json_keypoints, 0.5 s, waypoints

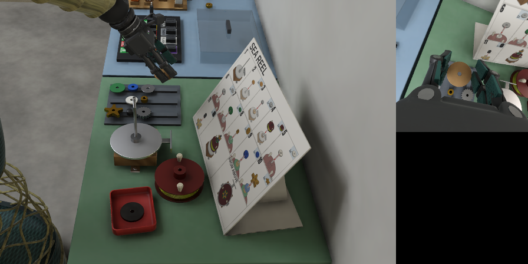R 610 292 140, 59 17 -79, 29 -96 1, 55. Camera 926 -758 881, -15 73 -67, 97 25 6
{"arm": {"points": [540.0, 271.3, 234.8, 599.6, 327.5, 139.5, 621.3, 255.8, 140.2]}}

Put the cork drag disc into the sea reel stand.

{"arm": {"points": [535.7, 207.7, 324.9, 595.8, 260.7, 229.5, 615.8, 196.8, 230.1]}}
